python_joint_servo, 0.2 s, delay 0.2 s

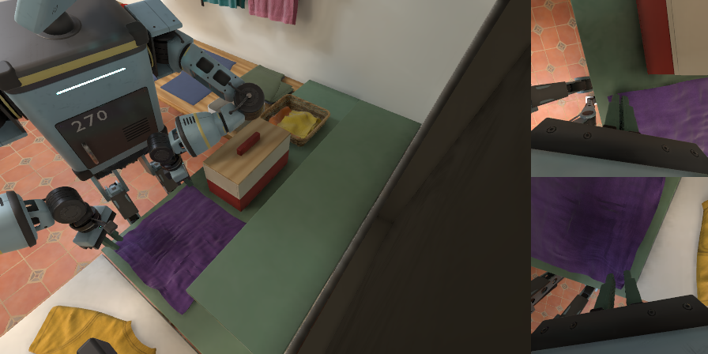R joints 94 53 -115 135 -127 65 -129, 307 -190 60, 12 12 -99, 65 -76 -1, 17. L joints 85 21 -112 128 -121 93 7, 247 109 37, 6 22 -97, 96 -28 -1, 3. Torso joints 487. Base. Camera 872 -122 817, -44 45 -78, 70 71 1
right.servo_j([1.646, 0.920, -2.006, 2.350, -2.210, 1.137, -2.258])
right.gripper.move(0.017)
left.servo_j([1.490, 0.375, -1.958, 2.227, -2.109, 1.618, 0.117])
left.gripper.move(0.003)
torso.move(0.487)
base.move(0.000, 0.000, 0.000)

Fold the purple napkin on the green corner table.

right.servo_j([1.650, 0.872, -1.946, 2.310, -2.140, 1.216, -1.993])
right.gripper.move(0.023)
left.servo_j([1.508, 0.369, -1.899, 2.201, -2.056, 1.606, 0.115])
left.gripper.move(0.008)
